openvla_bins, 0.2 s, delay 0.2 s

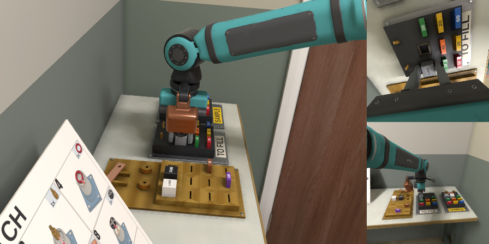R -7 38 953, -7 88 46, 100 8 0, 37. Camera 521, 7 -88 -46

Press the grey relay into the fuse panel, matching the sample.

128 121 125 128 128 128 85
